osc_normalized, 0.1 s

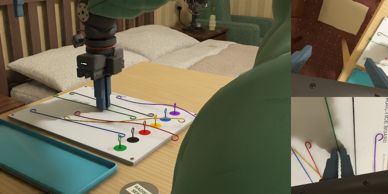R 766 198 24, 1 0 -100, 99 -12 1, 7. L 781 494 214, 0 0 -100, 0 -100 0, 110. Camera 108 -215 329, 85 39 -35, 42 -91 0

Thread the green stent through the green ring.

[-0.003, 0.002, -0.008, 0.000, 0.000, 0.000, 0.85, 0.000, 0.000, 0.000, 0.000, 0.000, 0.000, -1.00]
